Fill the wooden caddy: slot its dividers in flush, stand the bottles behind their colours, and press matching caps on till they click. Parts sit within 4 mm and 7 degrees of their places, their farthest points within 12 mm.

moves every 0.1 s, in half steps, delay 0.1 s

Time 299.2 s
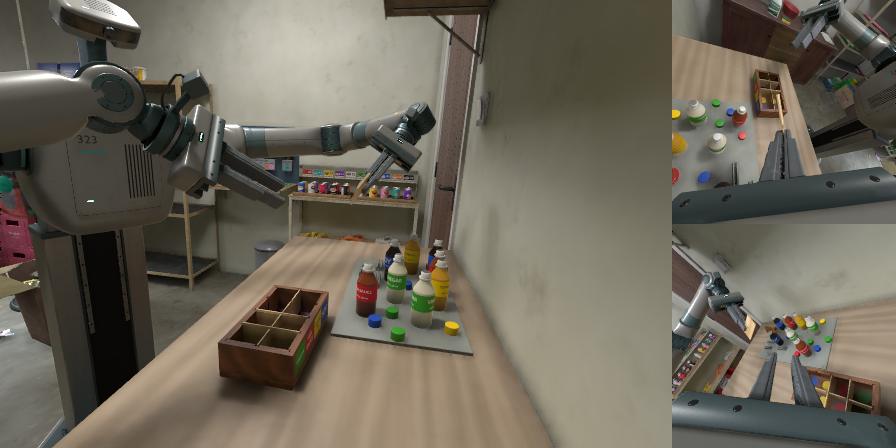C514 R478523394570543558516569430026e367517303 L515529453438562452422443527003e499502545

R481420499530498460500 L430456410469494545500
R485430500532498459500 L430456412469494543500
R493440506529498464500 L433456414469494543500
R507442517523498472500 L433456414469494543500
R518448526515500481500 L439456420469496543500
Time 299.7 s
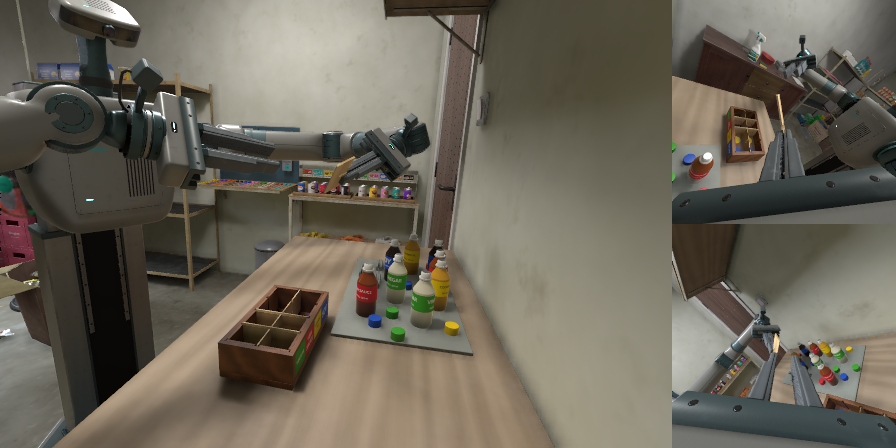C514 R476510394576513564534575444026e360526302 L503522436426534441439430537003e500507543

R526464530 L447460432469496543500e506546479
R523480527 L450464438473496537500e506538479
R516490520 L445466435481496527500e509522474
R508496512 L443468435e510510472
R504496505 L447472443
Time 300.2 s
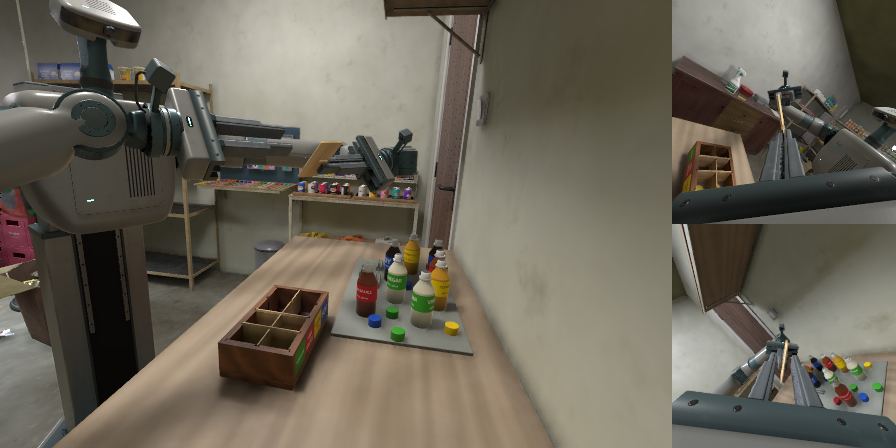C514 R481503399576503564541575448026e368531306 L491514420423499436458425551003e501515538

L461480459
L474488476
L486492488
hold
L493496496
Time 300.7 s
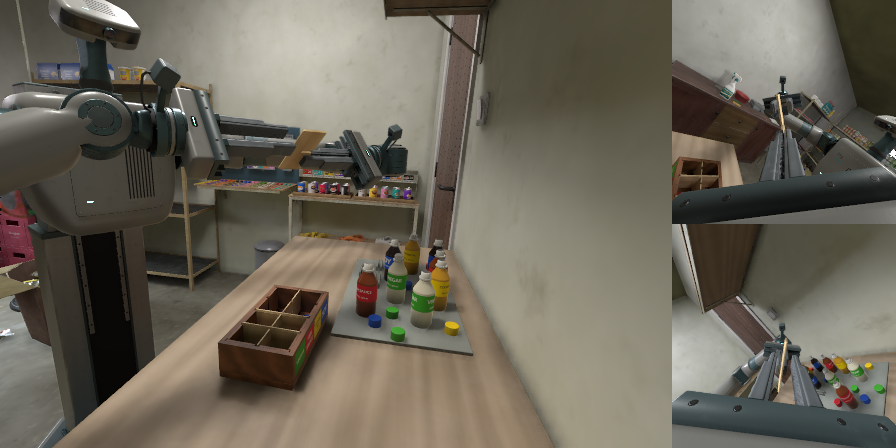C514 R481503400577503564541575449026e369531306 L485511414424498435459425551003e502514536

hold
L496498499
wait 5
L496500501
hold
hold
hold
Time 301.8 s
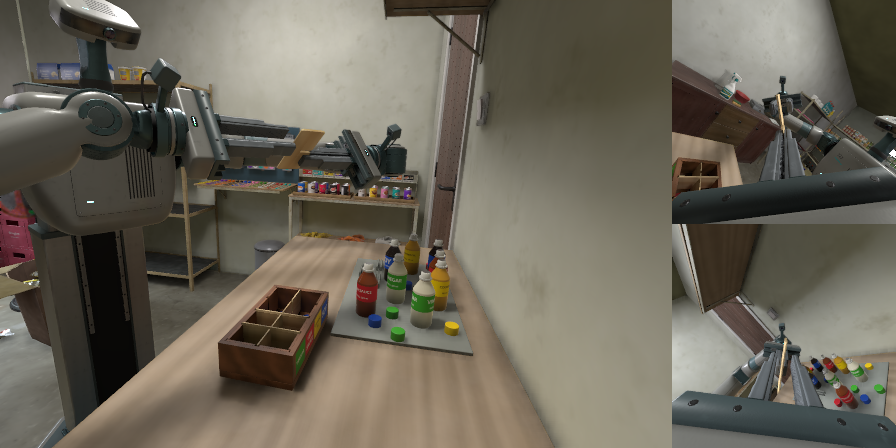C514 R482503400577503564541575449026e369531306 L484511413424498435459425551003e502515536

R502500508
R508502514
R517502522
R524500526
R522500525
R516498518
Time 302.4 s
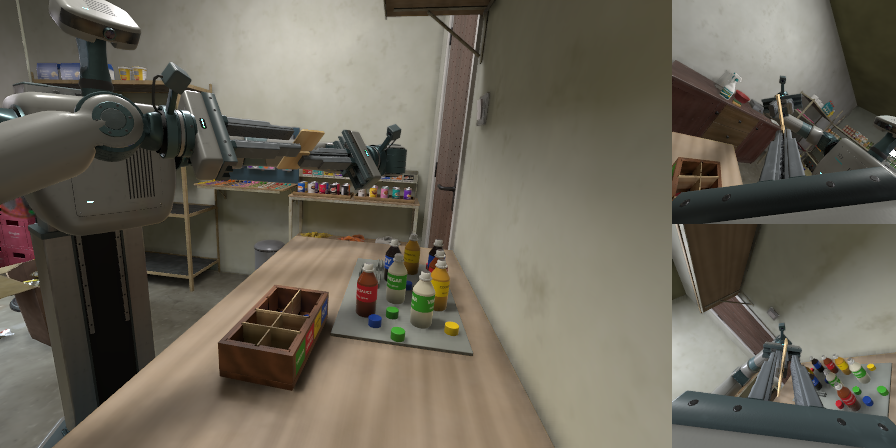C514 R485503403576503564541575449026e374533309 L484511413424498435459425551003e502515536

R507498510
hold
hold
R498498501500500500474
hold
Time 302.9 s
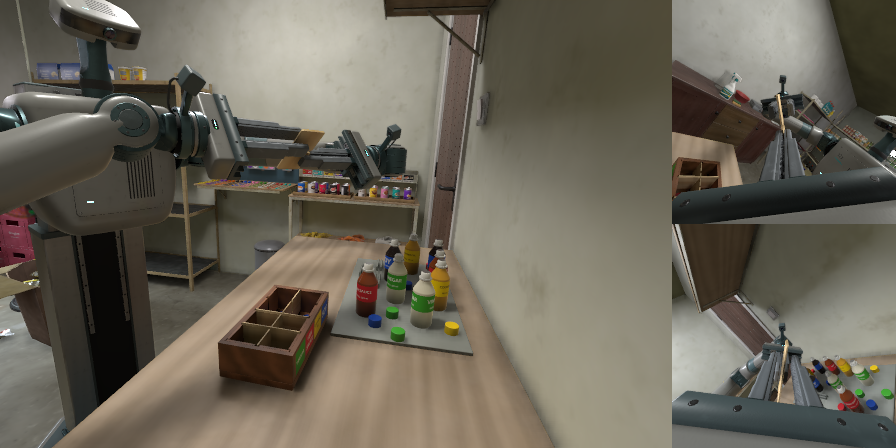C514 R487503405577503564541575448026e376534310 L484511413424498435459425551003e502515536

hold
R496498501
hold
hold
L498498499500500500523
hold
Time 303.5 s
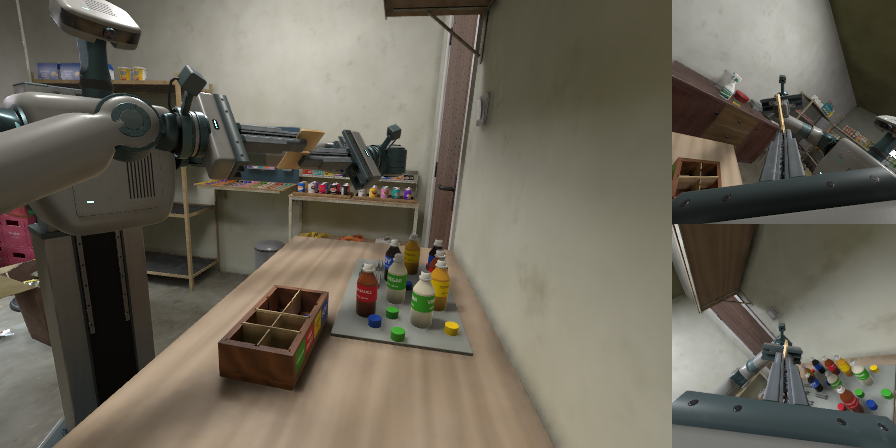C514 R487503405577503564541575448003e376533310 L484511414424498436459425551005e502515536

hold
hold
R490498495 L502498506
R479498485 L512498513
R467508474499500502500 L535502527
R459524468495500506500 L560506541
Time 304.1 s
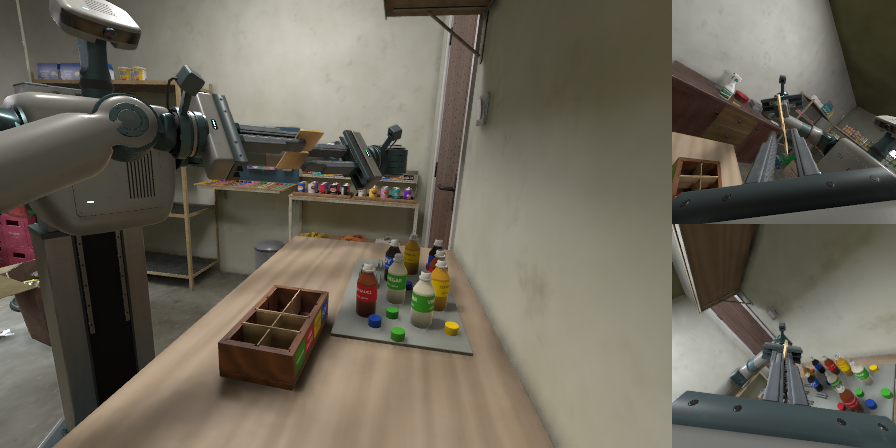C514 R486504404577503564540575448003e373533308 L486511415424498436459425551026e502515536

R463538473488500514500 L573514543505498496500
R476544484480500525500e479440479 L569522530514496492500
R491548497472500533500 L556528515525492484503
R501556504470500538500 L546534501534490480500
R507564508466502541500 L544538493538488474500
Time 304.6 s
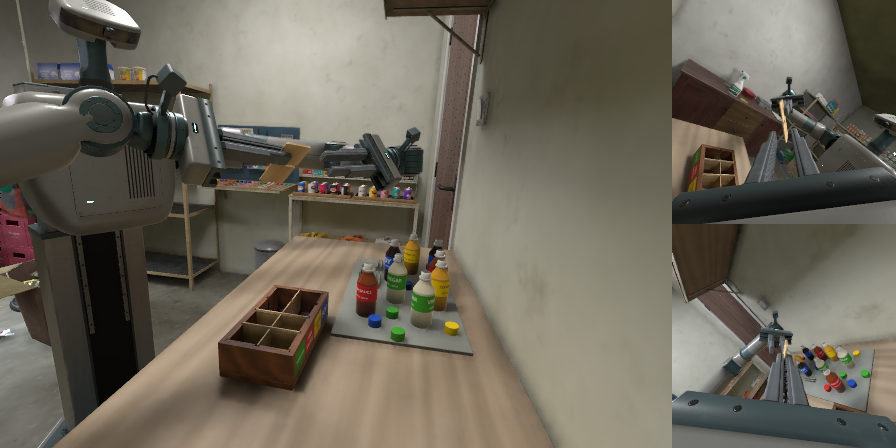C514 R481510400576517563532575442003e369526305 L498514421425504434455423546029e502513537

R509568510466502541500 L546542486540486473500
R509570510466502541500 L550544485540486473500e510452470
R509570508466502541500 L552546485540486473500e511450466
R507570508466502541500 L554546486540486473503
R507568508466502541500 L554548486540486472500
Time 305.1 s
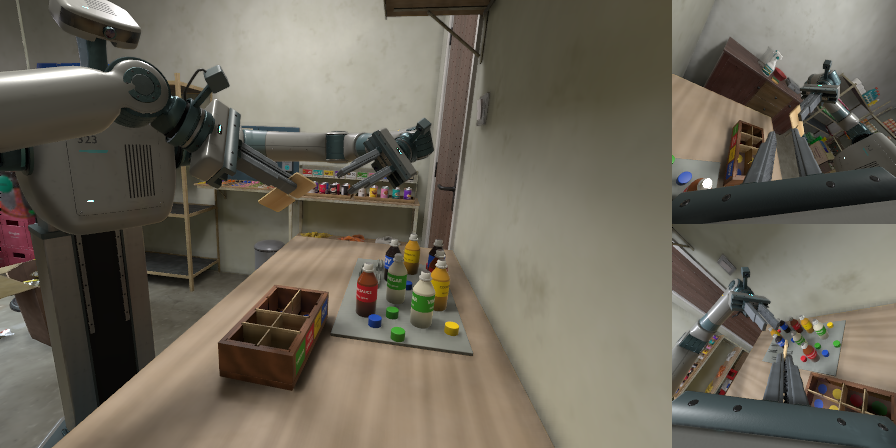C514 R483524402566551555511566425003e379511308 L508523419434534433439423521029e503505533

R507568508466502541500 L555548488541486471500
R507568508466502541500 L555546488541486471500
R504566507466502541500 L555544488542486473500
R504566507466502541500 L555544490540486473500
R504564505468502539500 L555544490540486473503
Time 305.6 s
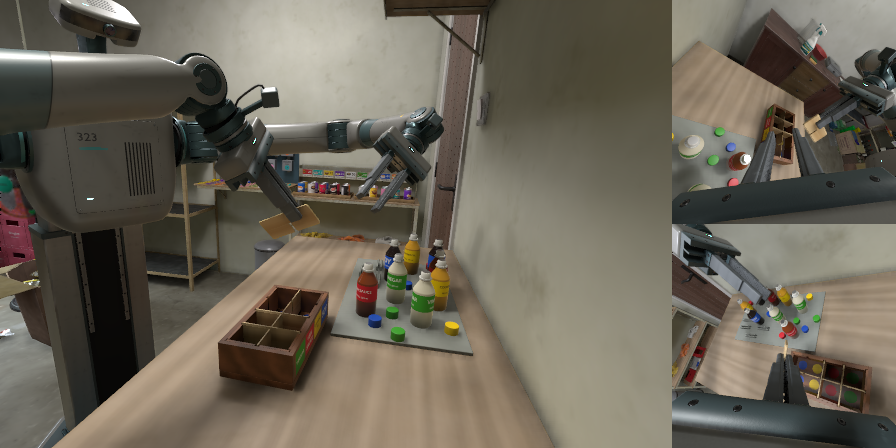C514 R485540403545581537492545411003e397498320 L521534416451566443424436491032e505494523

R504564505468502539500 L554544492540486472500
R504560505468502539500 L556542492540486472500
R502560506466502541500 L556540492541486471500e500458423
R501554504466502541500 L556540492542486473500e498460415
R499546502466502539500 L557540494542486473500e497464411
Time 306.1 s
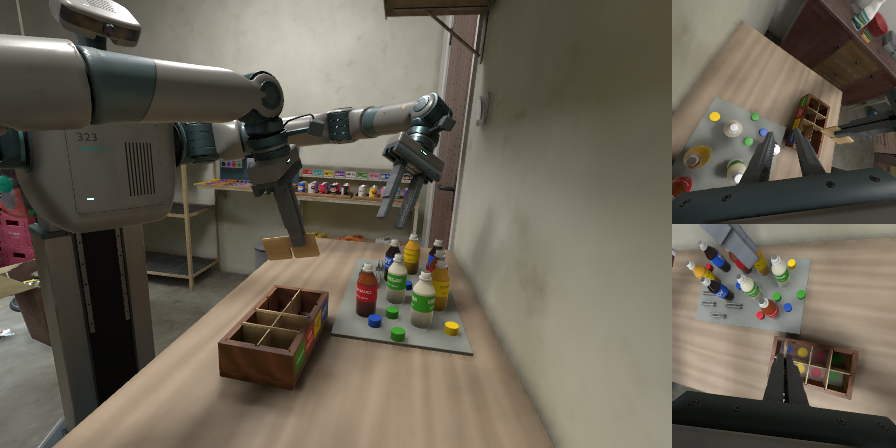C514 R487552405523595519483523404003e410493333 L532543414468585459416454470035e506488513

R498546501470502534500 L555538494540486472500
R501560504478502523500 L555536494540486472500
R501570504488502514500 L549532496540488472500
R501568504 L541528498542488473500
R501550502 L535532498536488475500
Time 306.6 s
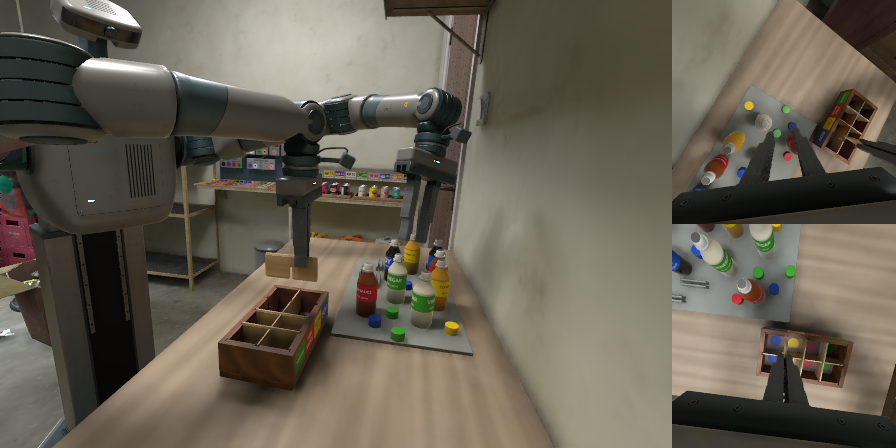C514 R487564405501600501478501402003e422494349 L544551413487598483414481453035e505482496

R498528501 L532546497526492482500
L529556498516494489500
L518556499
L510542499
L501524498
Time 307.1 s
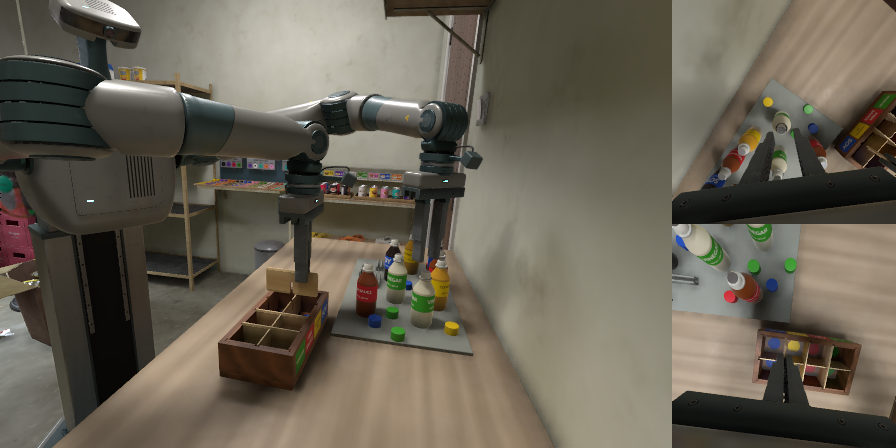C514 R488571406500600500478500402003e423497350 L551561412499600500416499446035e504484483

L498508499499500498500
hold
hold
hold
hold
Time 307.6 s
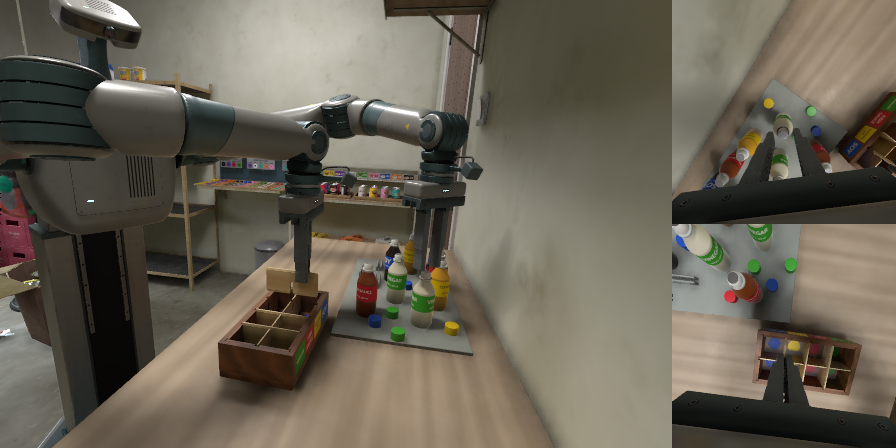C514 R488571406500600500478500402003e423497350 L551564412500600500416500446035e505485484

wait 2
R496504499 L499506502
R496508499 L499516504
R498514499 L499524504
R498516501 L499524502500500500465
R498520501 L496518501
